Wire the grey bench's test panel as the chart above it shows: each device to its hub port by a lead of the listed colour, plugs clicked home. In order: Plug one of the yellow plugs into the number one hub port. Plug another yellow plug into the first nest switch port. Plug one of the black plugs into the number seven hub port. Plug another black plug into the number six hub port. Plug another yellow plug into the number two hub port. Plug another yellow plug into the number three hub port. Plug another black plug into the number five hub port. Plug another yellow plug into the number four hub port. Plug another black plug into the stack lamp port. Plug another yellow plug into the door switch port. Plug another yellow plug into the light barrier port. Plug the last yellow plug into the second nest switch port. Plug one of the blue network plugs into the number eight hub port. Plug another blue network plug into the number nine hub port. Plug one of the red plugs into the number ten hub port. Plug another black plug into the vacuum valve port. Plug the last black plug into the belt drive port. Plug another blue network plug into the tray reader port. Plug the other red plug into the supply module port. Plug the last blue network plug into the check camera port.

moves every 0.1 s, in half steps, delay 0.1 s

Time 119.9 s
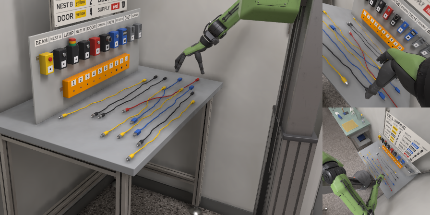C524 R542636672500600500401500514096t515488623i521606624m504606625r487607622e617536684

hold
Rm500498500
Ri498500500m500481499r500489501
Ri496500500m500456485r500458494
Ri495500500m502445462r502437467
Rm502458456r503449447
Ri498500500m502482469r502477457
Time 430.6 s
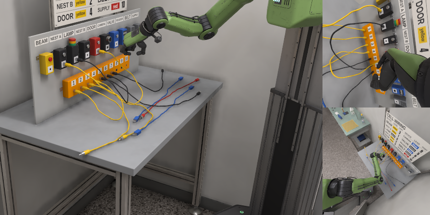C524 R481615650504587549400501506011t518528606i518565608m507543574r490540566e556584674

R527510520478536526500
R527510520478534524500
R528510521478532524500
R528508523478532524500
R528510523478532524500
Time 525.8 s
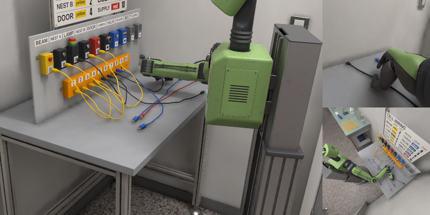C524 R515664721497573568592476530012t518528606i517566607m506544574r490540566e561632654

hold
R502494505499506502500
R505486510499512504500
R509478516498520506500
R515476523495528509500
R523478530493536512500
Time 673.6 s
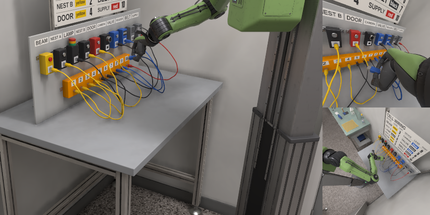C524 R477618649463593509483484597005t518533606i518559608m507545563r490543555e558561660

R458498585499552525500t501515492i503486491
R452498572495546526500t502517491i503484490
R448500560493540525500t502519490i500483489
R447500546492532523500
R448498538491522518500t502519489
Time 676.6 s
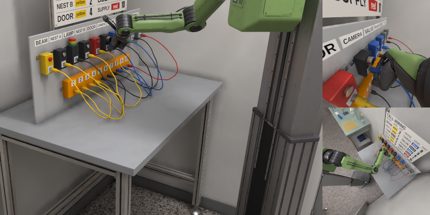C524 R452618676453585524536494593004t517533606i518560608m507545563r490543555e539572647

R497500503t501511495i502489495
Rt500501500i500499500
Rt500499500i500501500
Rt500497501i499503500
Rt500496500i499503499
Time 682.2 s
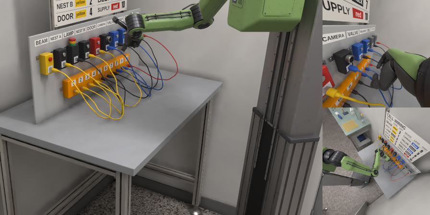C524 R475615668466588534536479591014t517527606i517567607m506544574r490540566e552568654

R589534478501488479500t499493500
R573528482500490483500
R552522487499492487500
R536516490499496491500
R517508494
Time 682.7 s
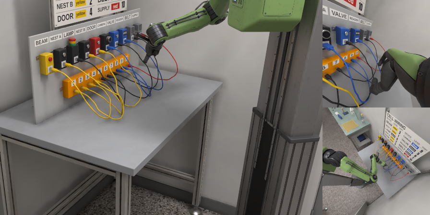C524 R495623663477592532523473594028t516517606i516577607m506544574r490540566e562565657

R506504496499500497500
hold
hold
hold
hold
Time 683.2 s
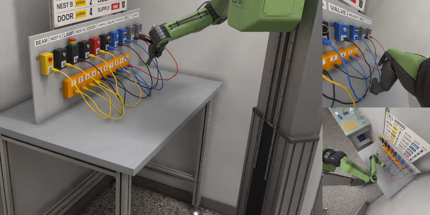C524 R496623663478592531523474594028t516517606i516577607m506544574r490540566e563565657

hold
hold
hold
hold
hold
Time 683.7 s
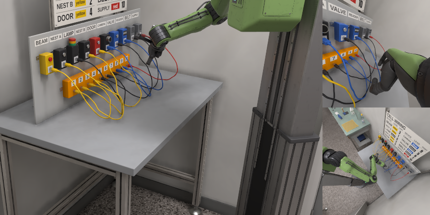C524 R496623663478592531523474594028t516517606i516577607m506544574r490540566e563565657

hold
hold
hold
hold
hold
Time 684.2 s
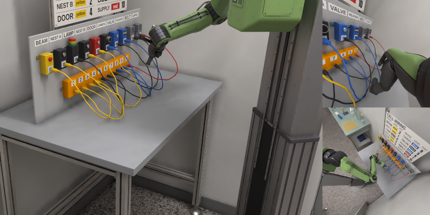C524 R496623663478592531523474594028t516517606i516577607m506544574r490540566e563565657

done
